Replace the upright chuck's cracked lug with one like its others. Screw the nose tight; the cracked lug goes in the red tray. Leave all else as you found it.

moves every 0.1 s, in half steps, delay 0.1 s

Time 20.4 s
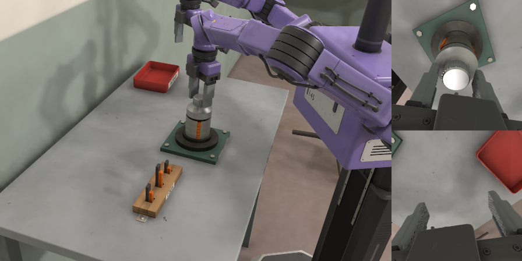C533 R507632586500600500438500579094e577605623 L518645516500600500448500585053e558576444

L502500499500646500500e476554482
L500500500500646500500
L500500500500644500500e482554487
L499502498500644500500
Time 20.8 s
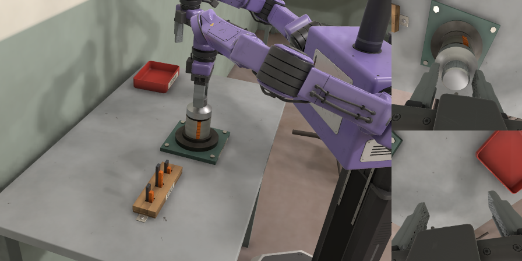C533 R507631586500600500438500579094e577605623 L518645516500600500538500593053e554587440

L500502500500646500500e487554491
L500502500500646500500
L500500500500646500500e491554496
L502500499501646502500e489558502
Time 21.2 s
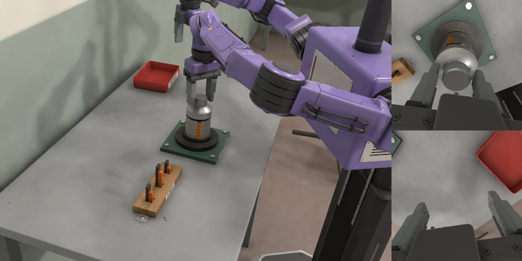C533 R507631586500600500438500579094e577605623 L518645516500600500594499534053e552595440

L502500499501646502500
L500502500501646502500e494552506
L500502500498646501500e498554508
L500502500498646501500
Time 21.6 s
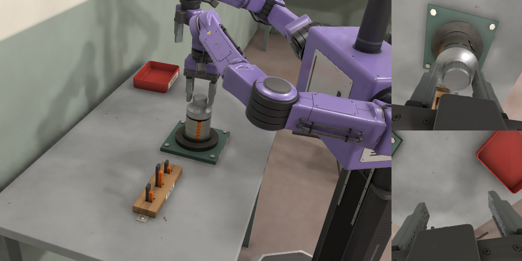C533 R507631586500600500438500579094e577604623 L518645516500600501588500453053e551604440

L500500500500646500500e501550513
L499500498500644500500
L502500499500646500500e502524506
L500500500501646502500e501512502
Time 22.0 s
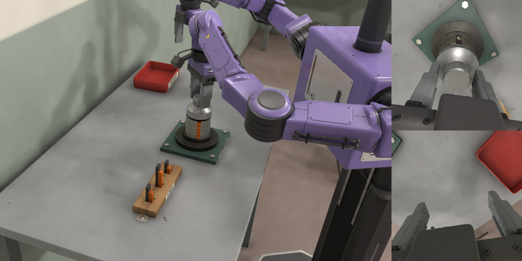C533 R507632586500600500438500579094e577605623 L518645516500600500535500406053e551610442

L500500500501646502500e500504500
L500500500501646502500e501504497
L500500500500646500500e500498500
L500500500500646500500e500498500
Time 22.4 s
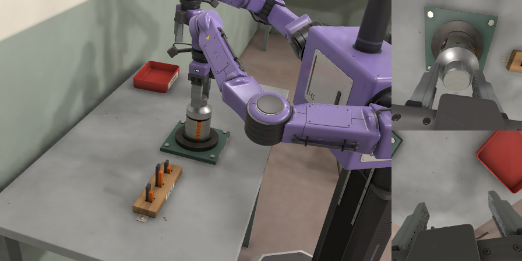C533 R507632586500600500438500579094e577605623 L518645516500600500445500416053e551612442

L502502499500646500500e500502500
L502500499500640500500
L502500499500628500500
L500500500500600500500
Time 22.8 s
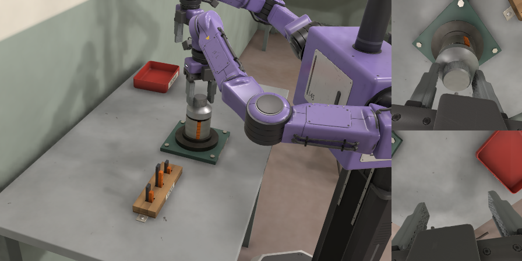C533 R507631586500600500438500579094e577605623 L518645516500600500401500483053e551613442

L500500500500560500500
hold
hold
L500500500500502500460
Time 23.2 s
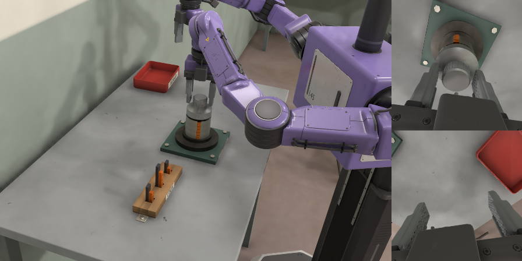C533 R507632586500600500438500579094e577605623 L518646516500600500402500518053e551615443

L500500500500500500460
L500500500500500500460
hold
L500500500500484500500e500500500
L500500500500458500500
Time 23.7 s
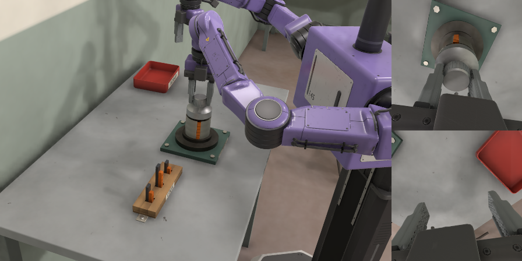C533 R507631586500600500438500579094e577605623 L518645516500600500402500518040e551615443

L500500500500422500500e498480489
L500500500500392500500
L500500500500370500500e496458486
L500500500500360500500
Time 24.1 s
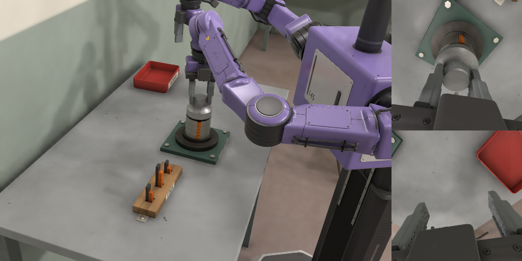C533 R507631586500600500438500579094e577605623 L518645516500600500403500474040e551610442

L500500500500354500500e500454486
L500500500500354500500
L500500500500354500500e504450491
L500500500500354500500
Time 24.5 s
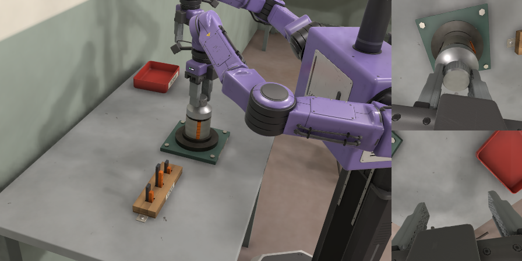C533 R507632586500600500438500579094e577605623 L518645516500600500445500417040e551604440

L500500500500354500500e505454497
L500500500500354500500
L500500500500354500500
L501500502500354500500e512448504
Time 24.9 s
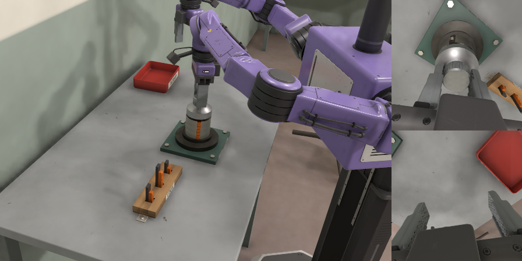C533 R507631586500600500438500579094e577605623 L518645516500600500524500403040e552595439

L501500502500354500500
L501500502500354500500e514456507
L501500502500354500500
L501498502500354500500
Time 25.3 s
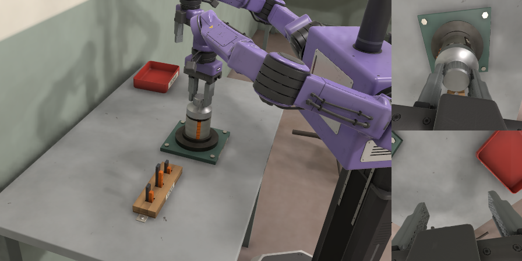C533 R507632586500600500438500579094e577605623 L518645516500600500593500462040e555585441

L501498502500354500500e522450517
L501498502500354500500
L501498502500354500500
L501496502500354500500e527456523
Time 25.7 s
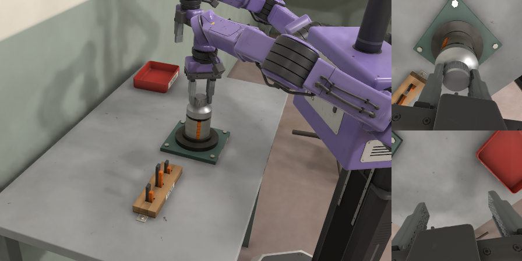C533 R507631586500600500438500579094e577605623 L518645516500600500590500543040e559576444

L501496502500354500500
L500496500500354500500
L500496500500354500500e524470523
L500494500500354500500e514482515
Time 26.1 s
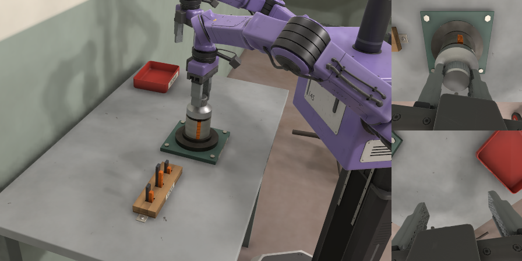C533 R507631586500600500438500579094e577605623 L518645516500600500538500593040e562571447

L500494500500354500500e506494506
L500494500502354499500e501498502
L500494500502354499500e501498502
L500494500500354500500e500498500
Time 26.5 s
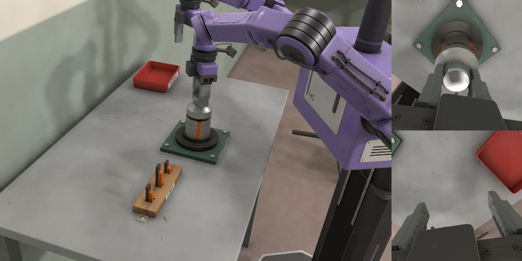C533 R507632586500600500438500579094e577605623 L518645516500600500448500585040e564569449

L500494500500360500500e500498500
L500494500500372500500e499500498
L500494500500400500500e498502497
L500494500500440500500
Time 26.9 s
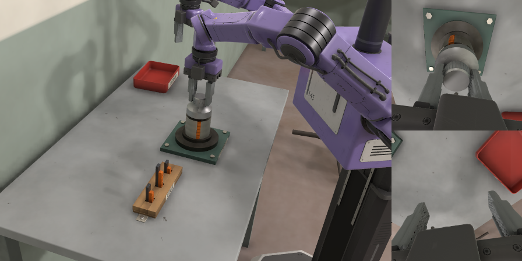C533 R507631586500600500438500579094e577605623 L518645516500600500405500532040e564568449

hold
hold
hold
hold
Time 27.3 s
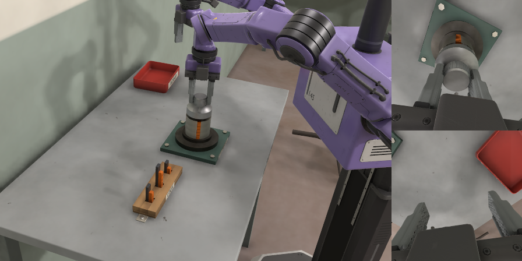C533 R507632586500600500438500579094e577605623 L518645516500600500400500506040e564569449

L500494500500500500513
hold
hold
L502502499500500500500
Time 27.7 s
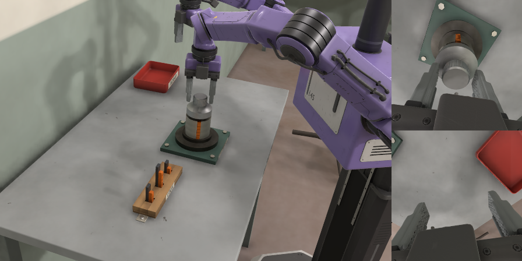C533 R507631586500600500438500579094e577605623 L518644516500600500400500506053e564569449

L502502499500514500500
L502502499500540500500
L502500499500576500500e483522480
L502500499500606500500
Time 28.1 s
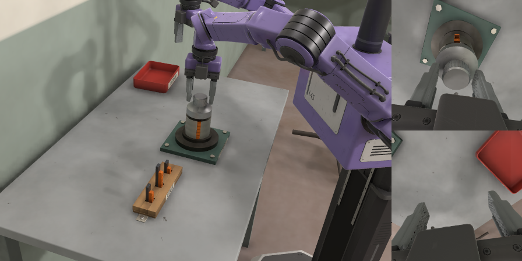C533 R507632586500600500438500579094e577605623 L518644516500600500403500524053e563570448

L500500500500628500500e471540473
L499500498500638500500
L499500498500642500500e472548475
L500500500500642500500
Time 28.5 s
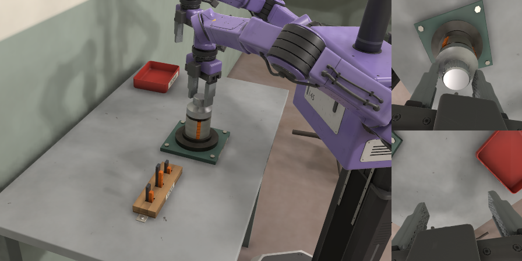C533 R507632586500600500438500579094e577605623 L518644516500600500446500584053e558576444

L500502500500642500500e475552480
L500500500500642500500
L500502500500642500500e479554485
L499500498500642500500
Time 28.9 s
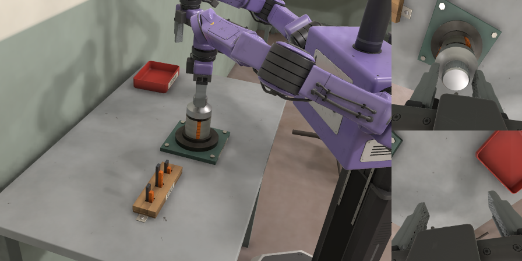C533 R507631586500600500438500579094e577605623 L518644516500600500524500597053e555584441

L500500500500642500500e485554491
L500500500500642500500
L500502500500644500500e489552498
L500502500501644502500e489556498
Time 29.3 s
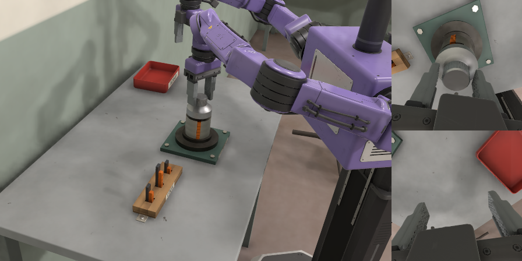C533 R507632586500600500438500579094e577605623 L518644516501600500581499558053e553591440

L502502499501644502500
L502500499501642502500e492556503
L500500500498642501500
L500500500498642501500e497552514
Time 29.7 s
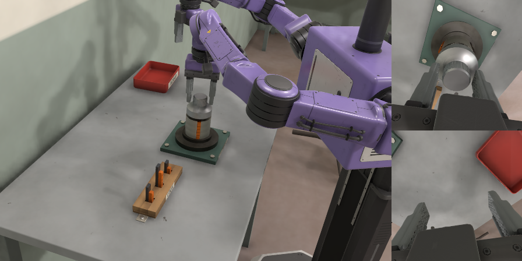C533 R507631586500600500438500579094e577605623 L518645516500600500595500470053e551602440

L500500500500642500500
L499502498500642500500e501550509
L500502500500642500500
L500502500501642502500e502528506
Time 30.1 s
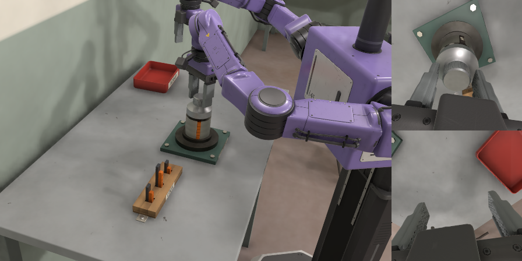C533 R507632586500600500438500579094e577605623 L518645516501600500553500415053e551608441

L500500500501642502500e501512502
L502500499501642502500e499500498
L502500499500644500500e500500500
L502500499500644500500e500500500
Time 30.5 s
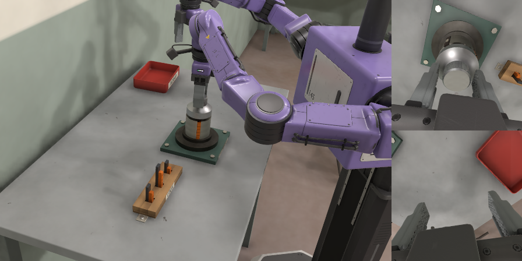C533 R507632586500600500438500579094e577605623 L518645516500600500465500406053e551611442

L500500500500644500500e499500503
L500500500500642500500e500500500
L500500500500636500500
L500500500500626500500
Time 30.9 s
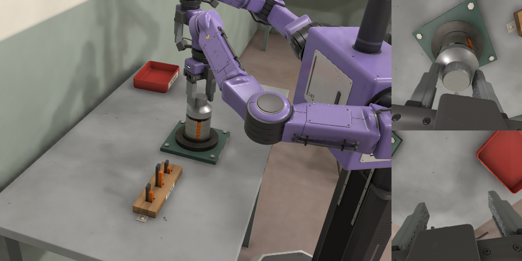C533 R507632586500600500438500579094e577605623 L518645516500600500408500461053e551611442

L500500500500598500500
L500500500500560500500
hold
hold
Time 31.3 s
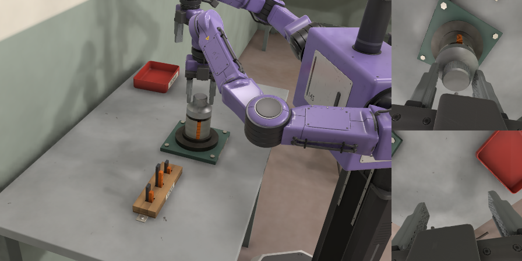C533 R507631586500600500438500579094e576605623 L518645516500600500400500503053e551614443

L502500499500500500460
L502500499500500500460
L501500497500500500460
L499500498500500500490
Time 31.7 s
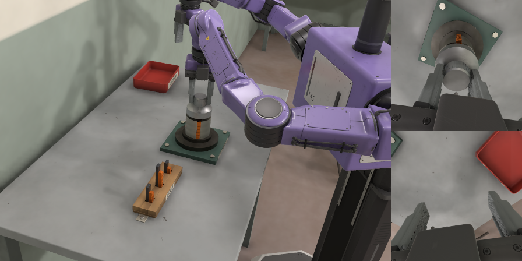C533 R507632586500600500438500579094e576605623 L518645516500600500400500505040e551614443

L499500498500484500490e502504499
L499500498500458500490
L499500498500424500500
L500500500500394500500e497466488
L500500500500372500500
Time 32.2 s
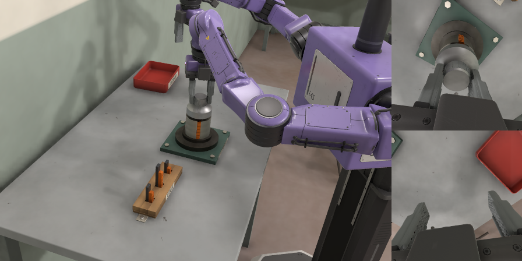C533 R507631586500600500438500579094e577605623 L518645516500600500402500479040e551611442

L502500499500362500500e499458484
L502500499500358500500
L502500499500358500500e501452490
L502500499500358500500
